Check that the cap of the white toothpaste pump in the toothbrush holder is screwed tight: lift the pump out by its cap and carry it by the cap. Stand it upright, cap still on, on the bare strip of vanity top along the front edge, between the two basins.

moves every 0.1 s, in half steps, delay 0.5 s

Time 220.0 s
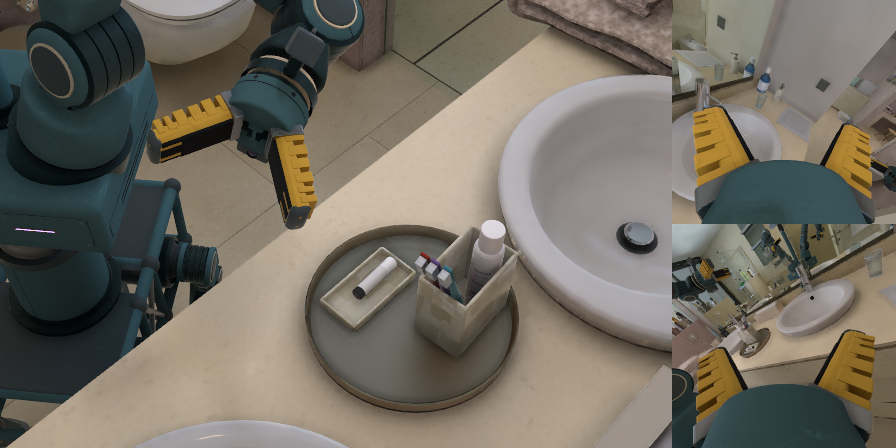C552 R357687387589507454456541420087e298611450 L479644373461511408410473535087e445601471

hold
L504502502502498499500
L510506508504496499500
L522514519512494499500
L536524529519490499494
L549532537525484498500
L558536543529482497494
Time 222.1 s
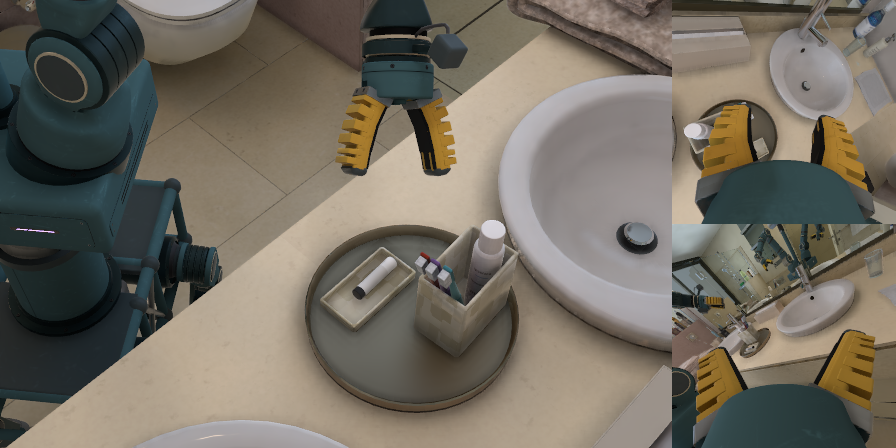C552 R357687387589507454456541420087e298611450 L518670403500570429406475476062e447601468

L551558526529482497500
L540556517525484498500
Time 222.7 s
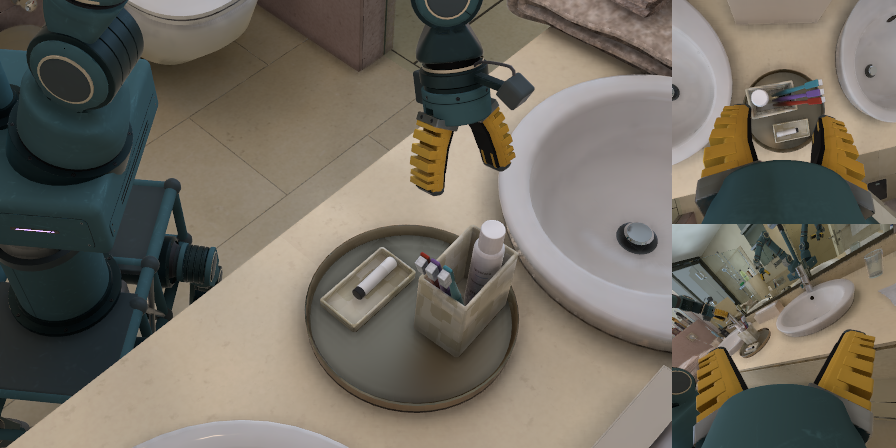C552 R357687387589507454456541420087e298611450 L539689415516591461415493448061e461606462

hold
hold
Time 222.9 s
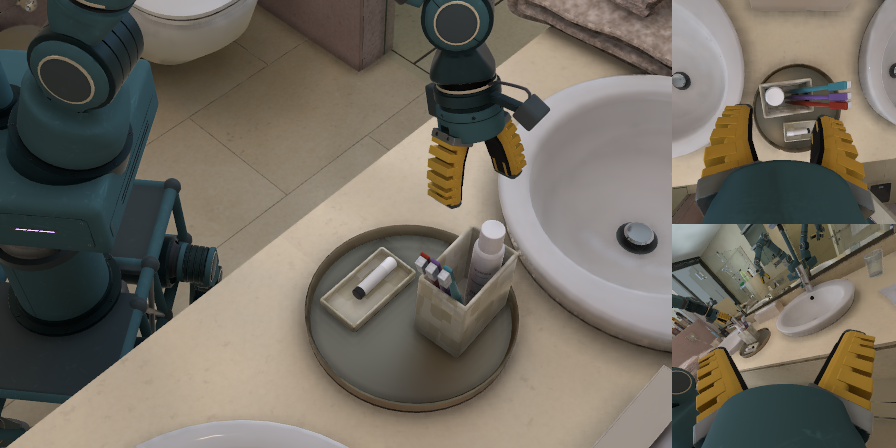C552 R357687387589507454456541420087e298611450 L542695416518593469417498444061e465608460

L504508499
L511518495
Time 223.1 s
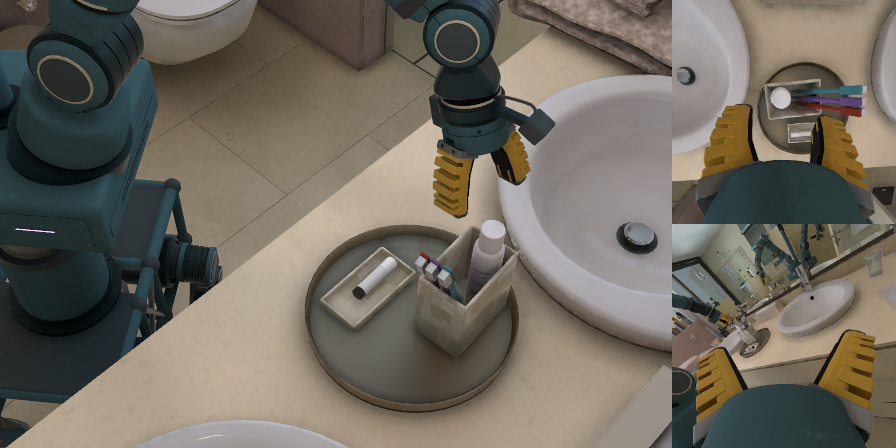C552 R357687387589507454456541420087e298611450 L543696416519594472418499442061e466608460

L515534490501500502500
L514548486
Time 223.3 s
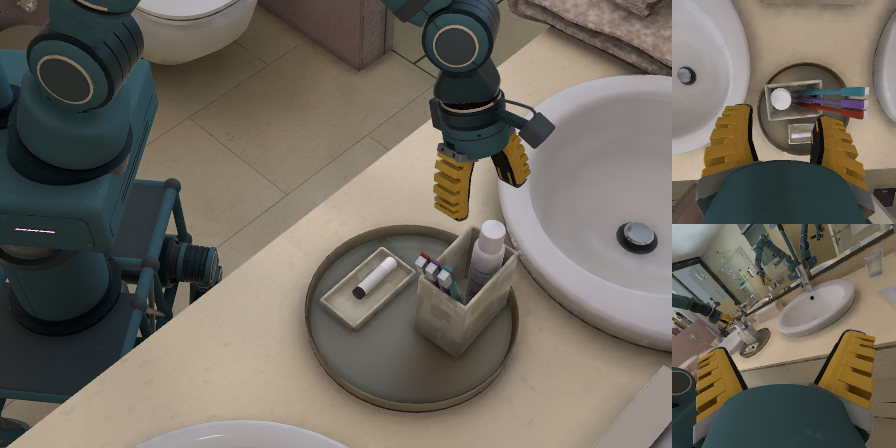C552 R357687387589507454456541420087e298611450 L543697416520594472418500442061e466609460

L513550487
L511546488499500498460
L508534490499500498460
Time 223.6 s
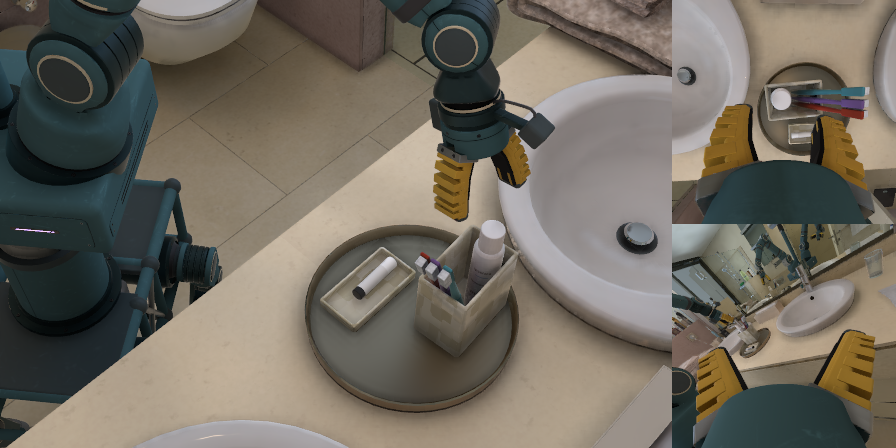C552 R357687387589507454456541420087e298611450 L543697416520594472418500442061e467609460

L504522492500500500460
L502512496
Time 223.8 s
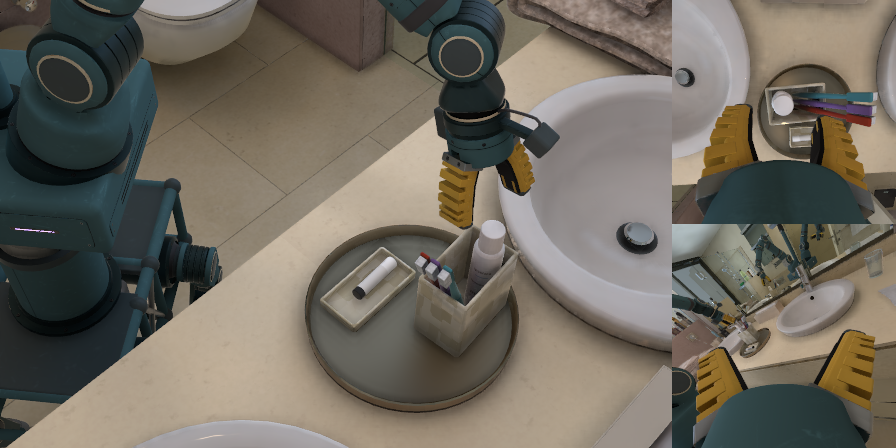C552 R357687387589507454456541420087e298611450 L545702414519594473418500442061e472612458

L502504499500500500460
L500500500500500500474
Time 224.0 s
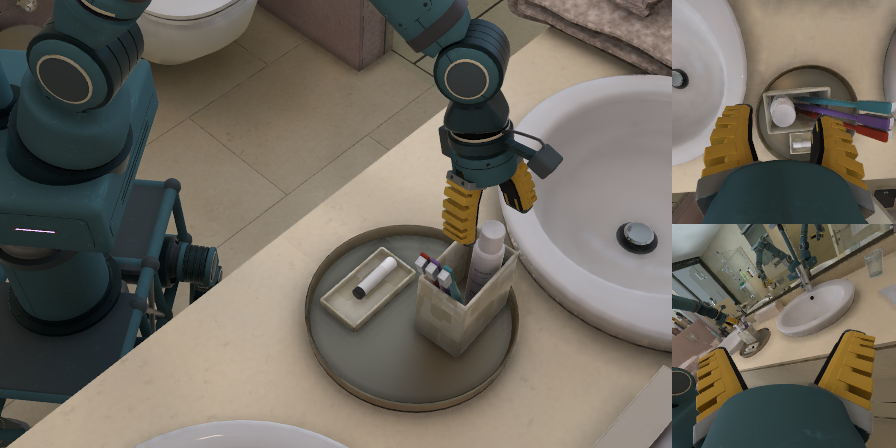C552 R357687387589507455456541420087e298611450 L546707413519594473418500442061e475614456

hold
hold
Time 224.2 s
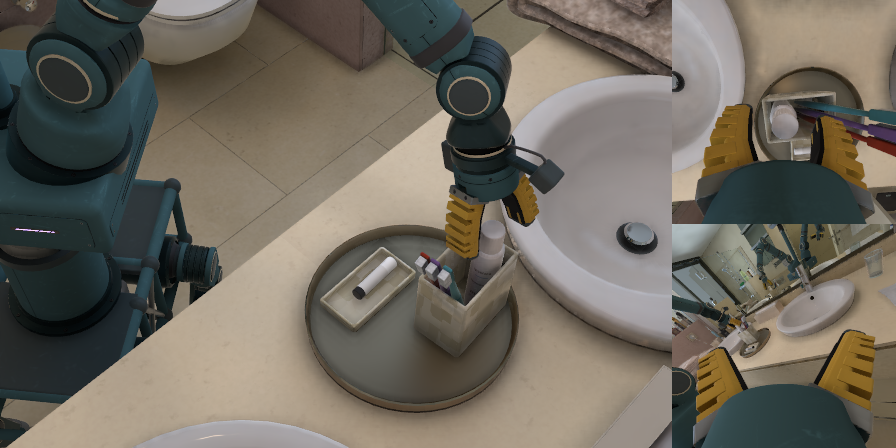C552 R357687387589507454456541420087e298611450 L547710412519594472418500443061e476615456

hold
L500494500
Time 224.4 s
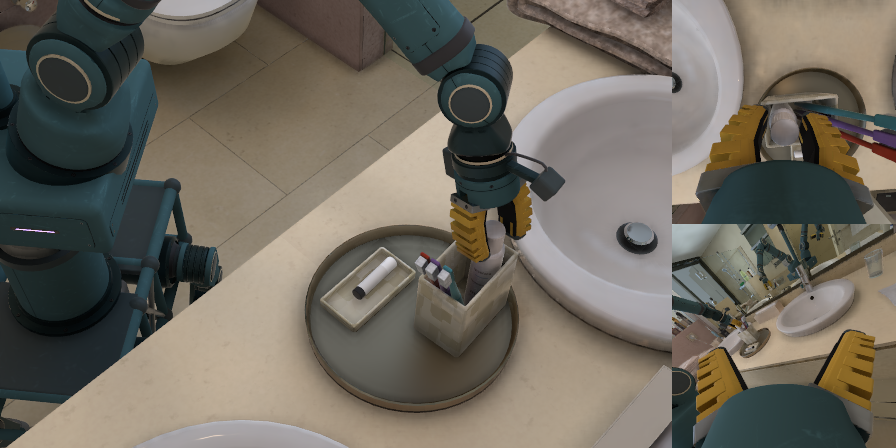C552 R357687387589507454456541420087e298611450 L547712411519594472418500442026e477615455

L500480500
L500452500
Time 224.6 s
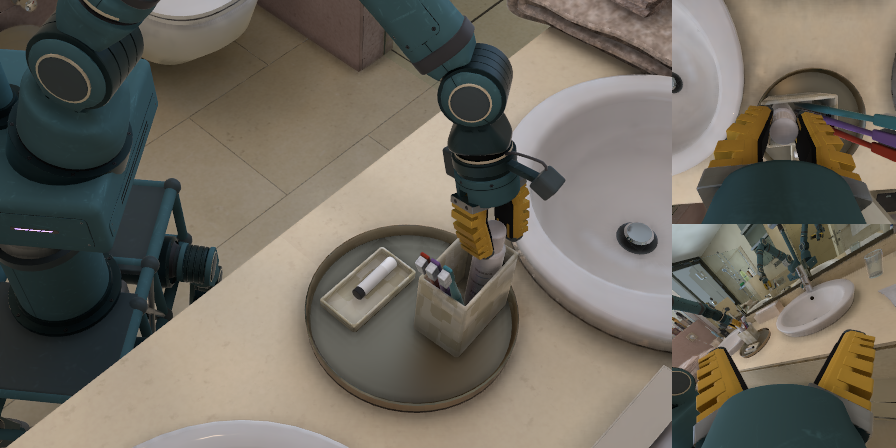C552 R357687387589507454456541420087e298611450 L547711411519594472418500442023e477615456

L498430501
L498412501
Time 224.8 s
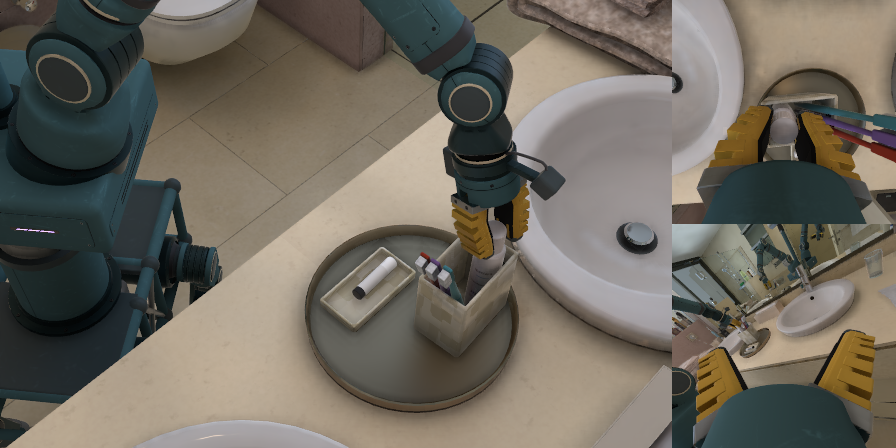C552 R357687387589507454456541420087e298611450 L547711411519594472418500442023e477615456

L500406500
L500412500
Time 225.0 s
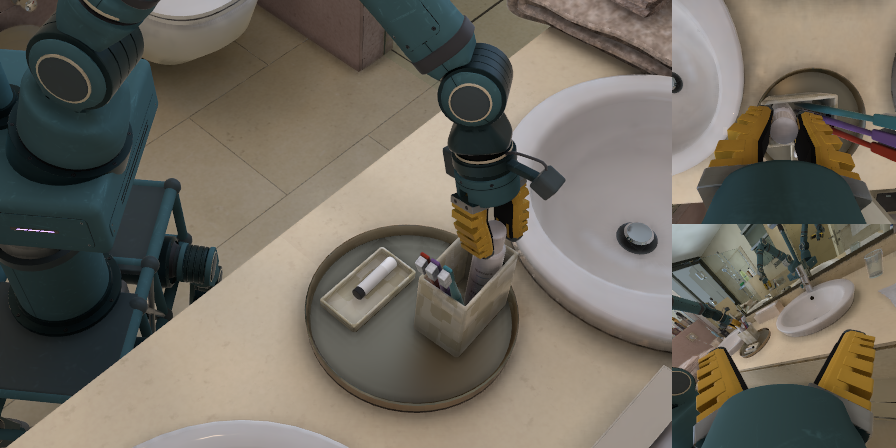C552 R357687387589507454456541420087e298611450 L547711412519594472418500442023e477615456

L500424500
L500448500
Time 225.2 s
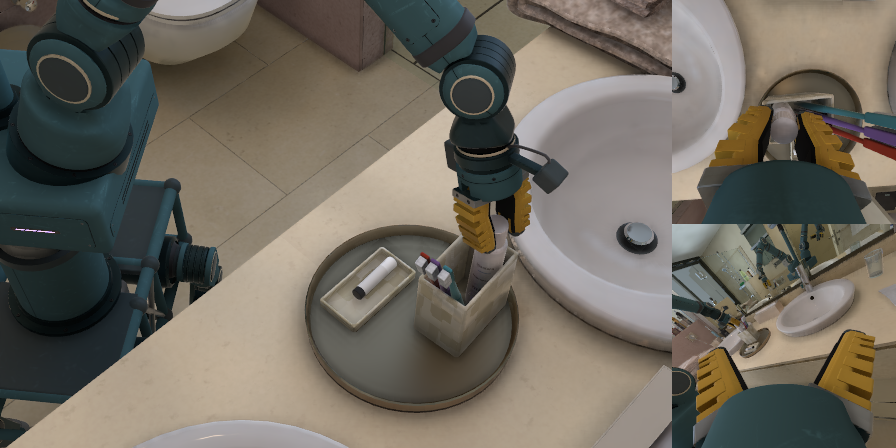C552 R357687387589507455456541420087e298611450 L547705411519594472418500442022e473613457

L502466499
L502486499
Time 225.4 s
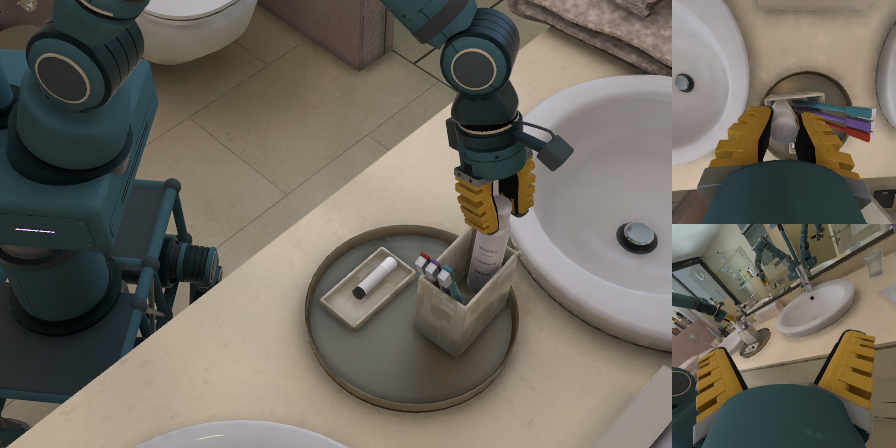C552 R357687387589507454456541420087e298611450 L547695412519594472418500442022e469610458

hold
hold
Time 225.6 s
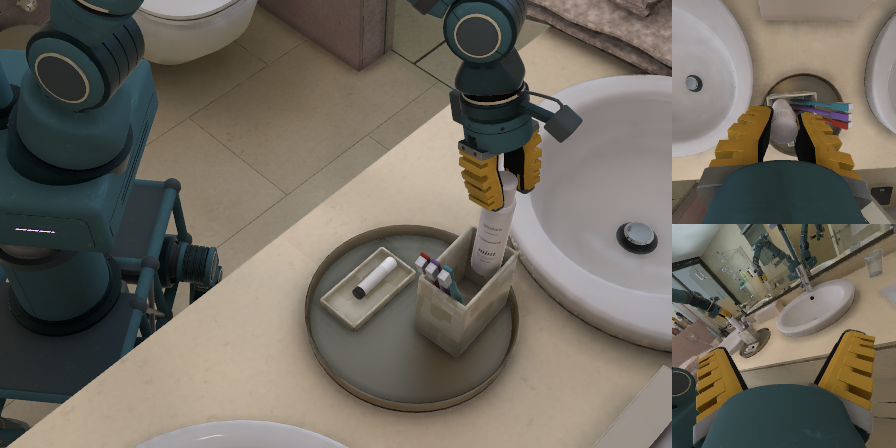C552 R357687387589507454456541420087e298611450 L547687411519594472418500442022e467609459

hold
L491500508
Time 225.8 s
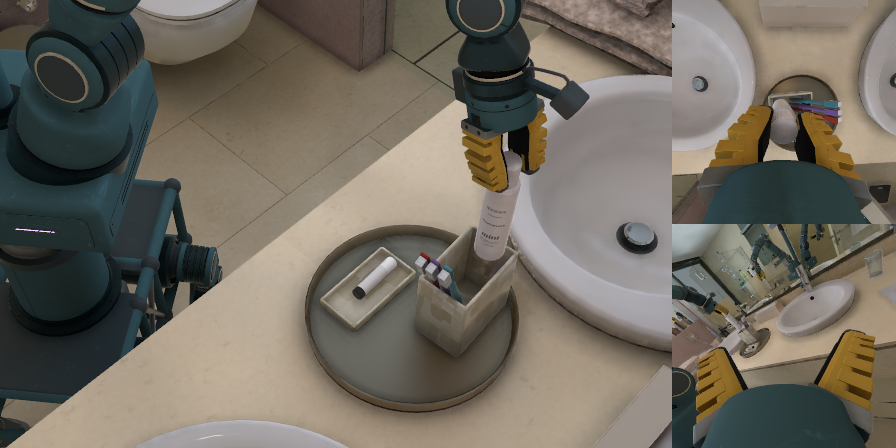C552 R357687387589507454456541420087e298611450 L547681412519594472418500442022e465608459

L480500521
L465498541500502500500
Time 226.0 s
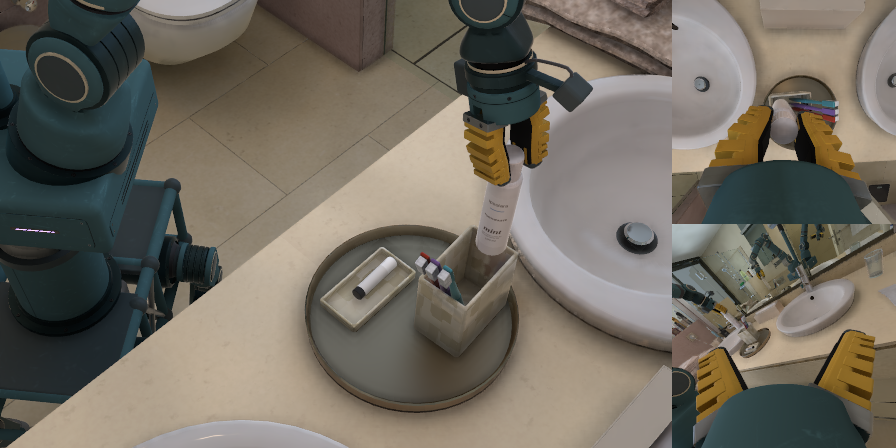C552 R357687387589507454456541420087e298611450 L547679411519594472418500442022e465608460

L451500557500504500500
L441504570e435476517
L432508579500504500500
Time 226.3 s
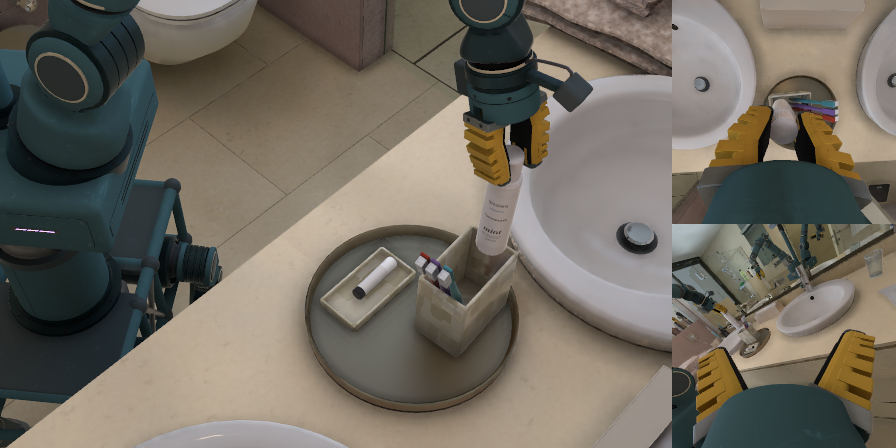C552 R357687387589507454456541420087e298611450 L547679412519594472418500442022e464608460

L431514580501504502500
L431522577501504502500
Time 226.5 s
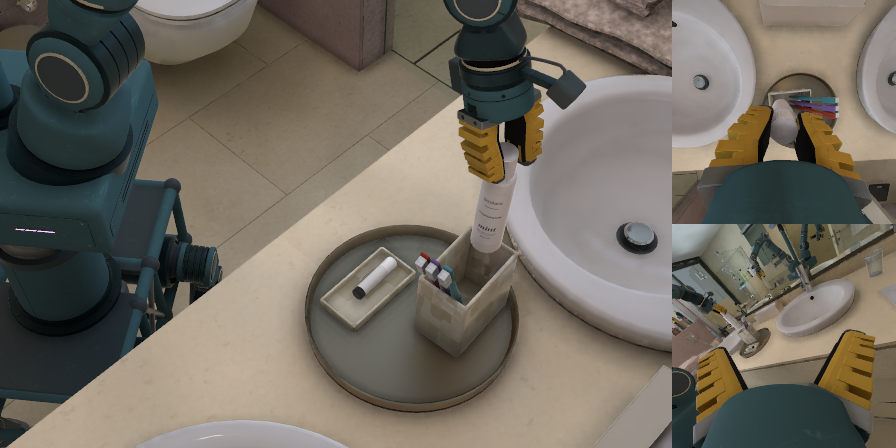C552 R357687387589507454456541420087e298611450 L545679413519594472418500442022e463607461

L436536577501504502500
L438550570501504502500
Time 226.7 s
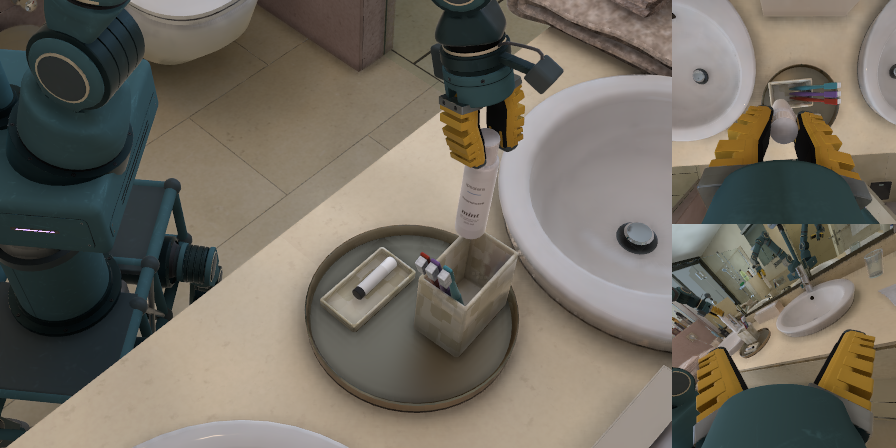C552 R357687387589507454456541420087e298611450 L538680421519594472417500444022e453603464

L450568558500504500500
L462582544500504500500
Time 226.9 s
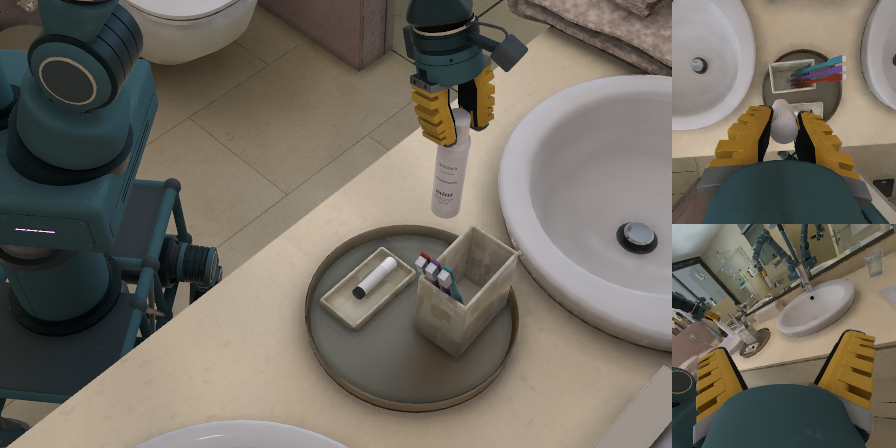C552 R357687387589507455456541420087e298611450 L531681430519594471417500445022e445601466

L475588531501504502500
L484584520
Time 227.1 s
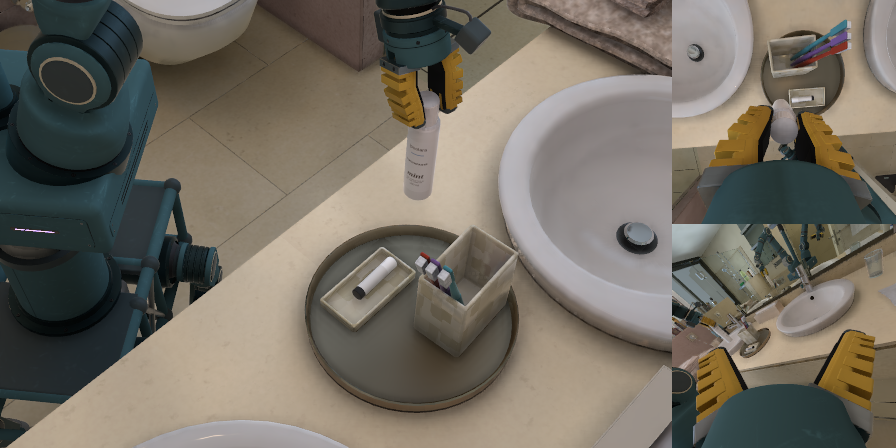C552 R357687387589507455456541420087e298611450 L525683437519594471416500446022e442600467

L491566508502502499500
L495546503
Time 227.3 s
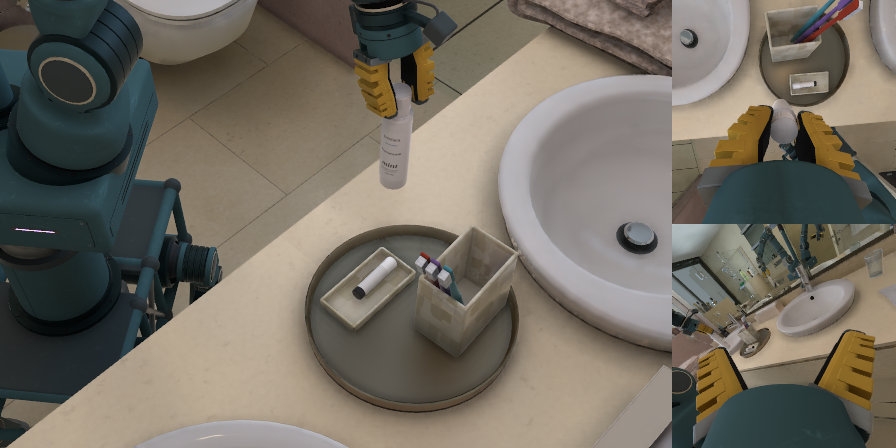C552 R357687387589507455456541420087e298611450 L518688445518594471415500447022e438599470

L498530501
L501518502
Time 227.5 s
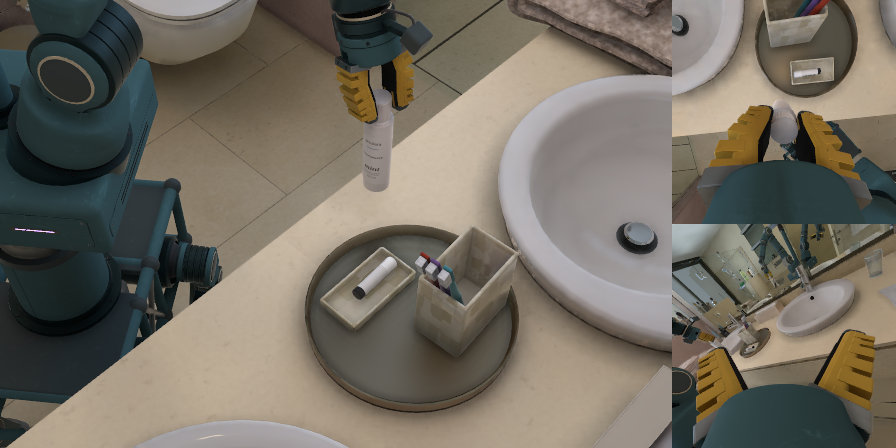C552 R357687387589507455456541420087e298611450 L513700451517594470414500449022e442600471

hold
hold
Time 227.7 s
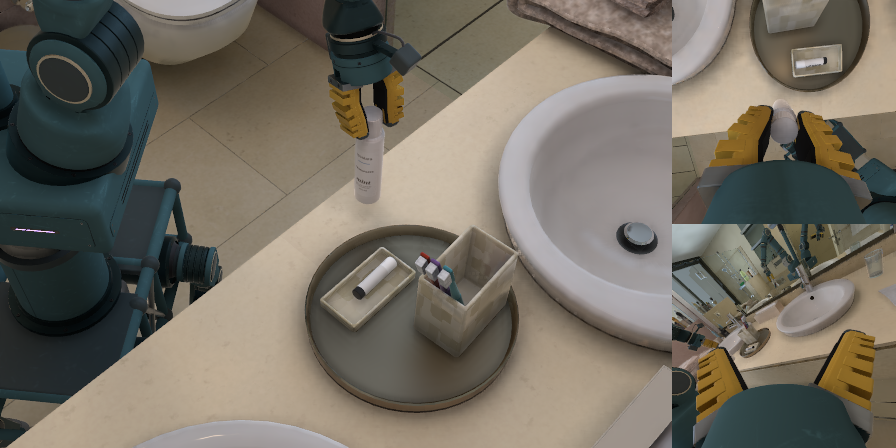C552 R357687387589507455456541420087e298611450 L512707452517594471414499449022e445601471

hold
L501504497500500500540
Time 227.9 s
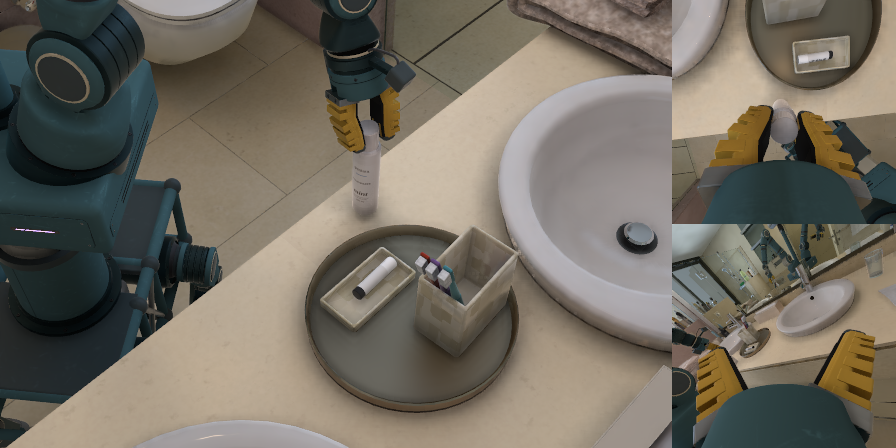C552 R357687387589507455456541420087e298611450 L512712452517594471414500450022e449602470

L499504498500500500540
L500502500501500502540
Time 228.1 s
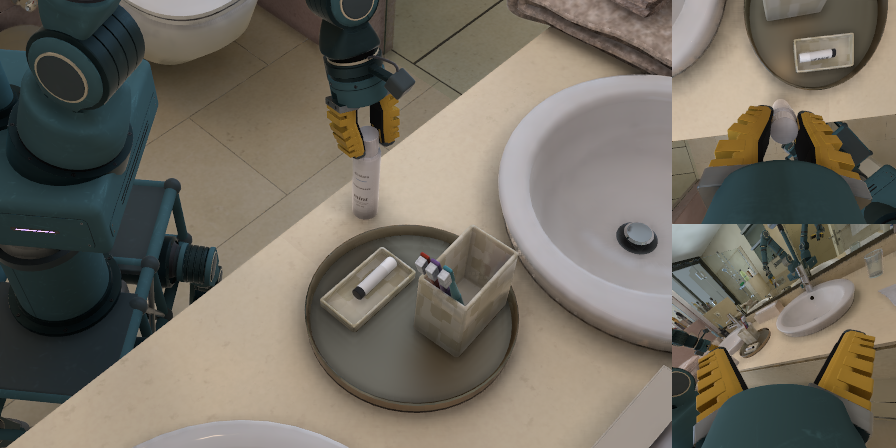C552 R357687387589507455456541420087e298611450 L512714453517594471414500450023e451602470

L502502499501500502540
L502502499500500500540
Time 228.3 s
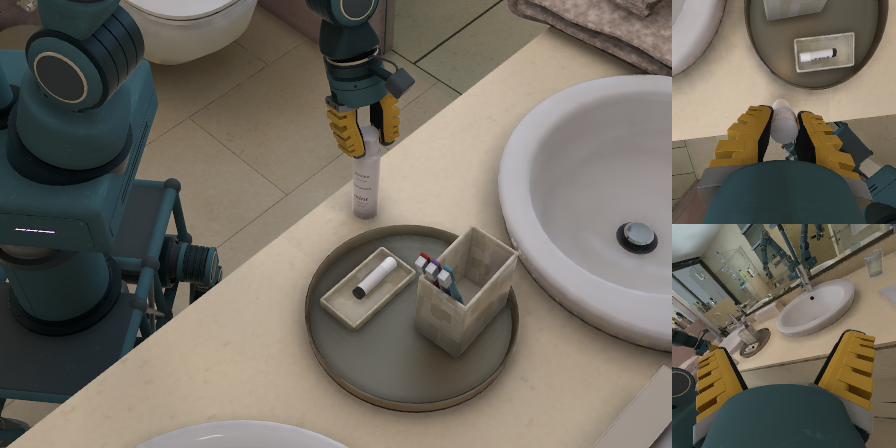C552 R357687387589507454456541420087e298611450 L512714453517594471414500450022e451602470

L500500500500500500528
hold
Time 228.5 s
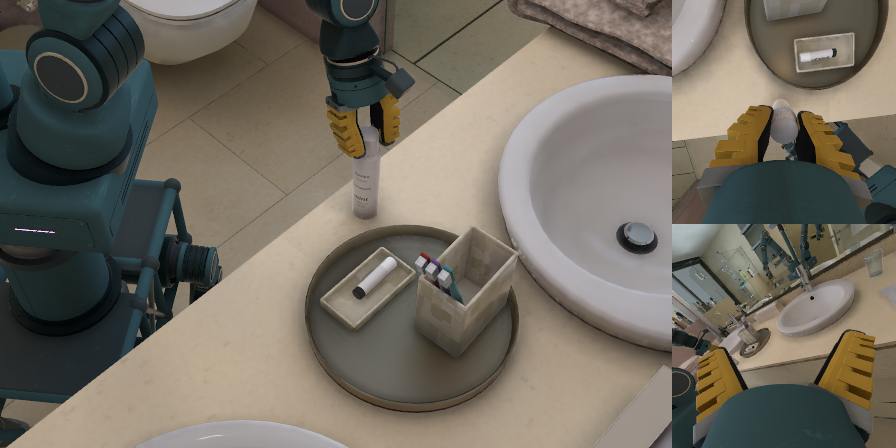C552 R357687387589507454456541420087e298611450 L512714453517594471414500450023e451602470

hold
hold
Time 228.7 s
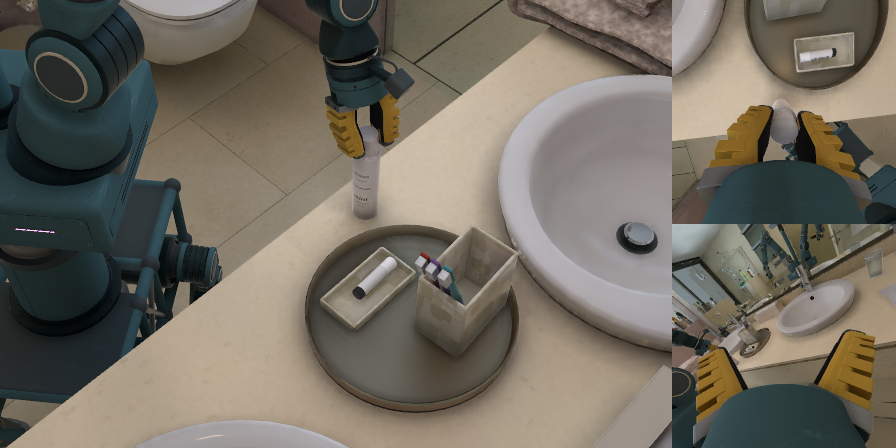C552 R357687387589507454456541420087e298611450 L512714453517594471413500450023e451602470

L500490500
L500478500
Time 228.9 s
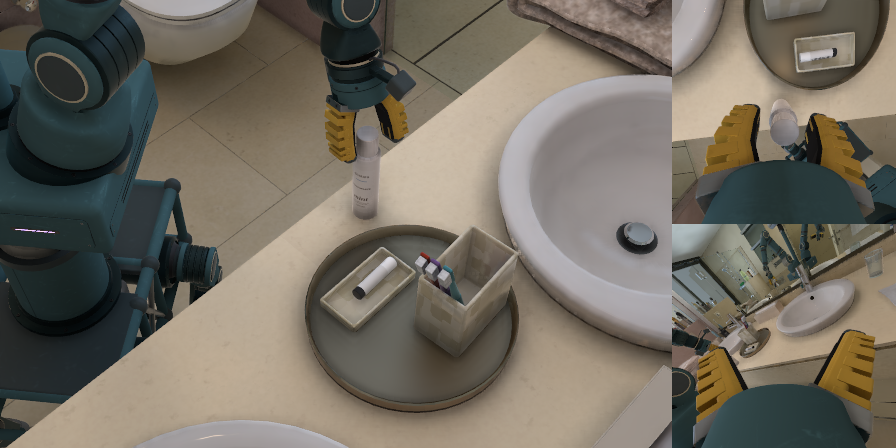C552 R357687387589507454456541420087e298611450 L512715453517594471413500450063e451602469

L500458500
L500440500
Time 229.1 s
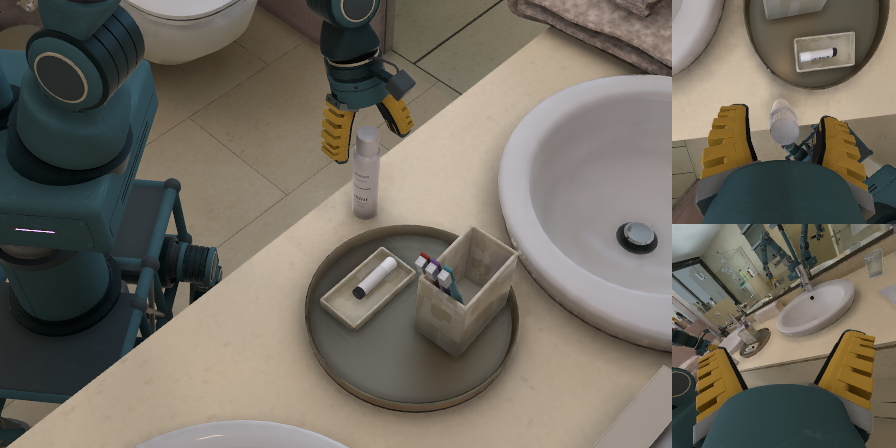C552 R357687387589507454456541420087e298611450 L512715453517594471414500450066e451602469

L500432500
L498436501
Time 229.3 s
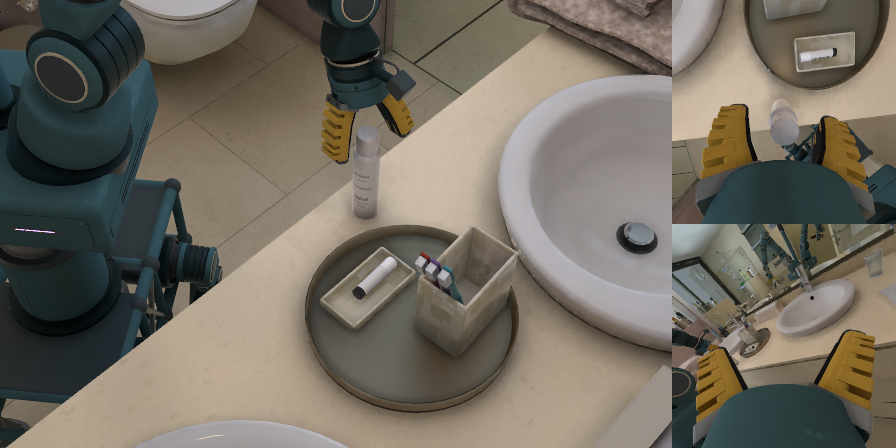C552 R357687387589507454456541420087e298611450 L512714453517594471414500450066e450602470

L500450500
L500470500
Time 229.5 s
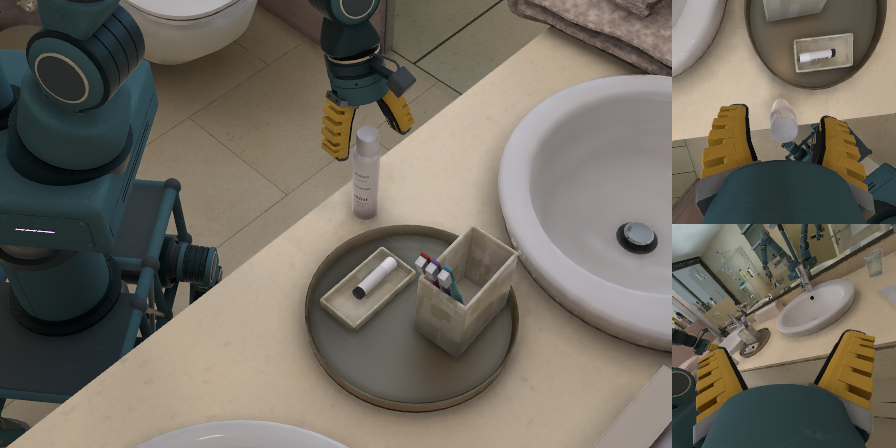C552 R357687387589507454456541420087e298611450 L512712453517594471414500450066e449602470

L502488499
hold
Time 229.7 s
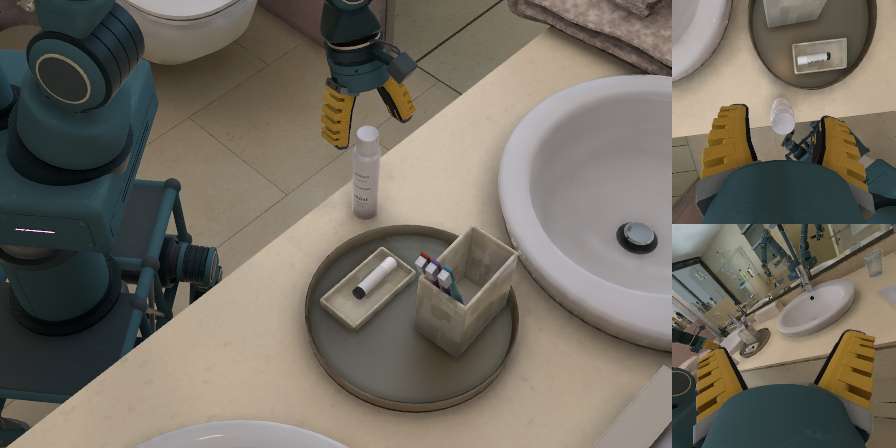C552 R357687387589507454456541420087e298611450 L512706453517594471414500450066e444601471

L500500500
hold
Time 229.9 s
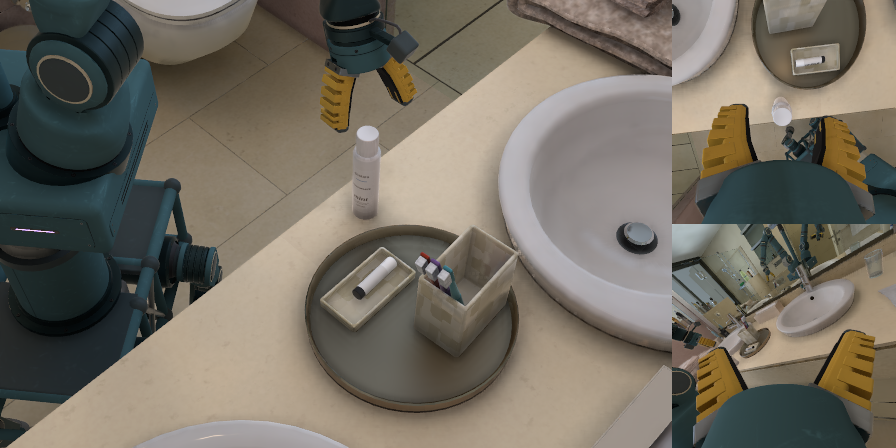C552 R357687387589507454456541420087e298611450 L512697453517594472414500450066e436599472

hold
hold
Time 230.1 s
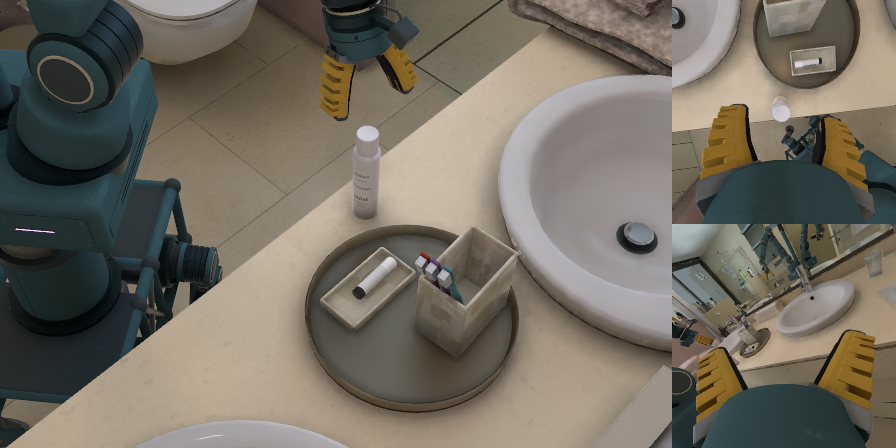C552 R357687387589507454456541420087e298611450 L512695453517594472414500450066e435599472

hold
hold
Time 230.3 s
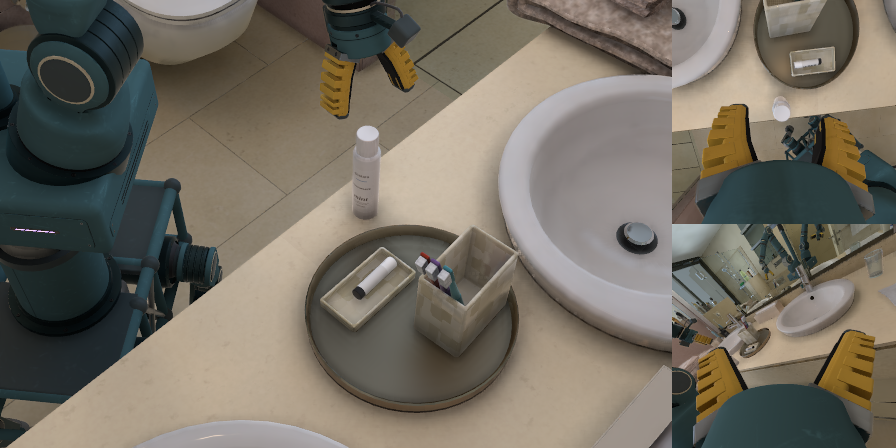C552 R357687387589507454456541420087e298611450 L512695453517594471414500450066e435599472

hold
hold
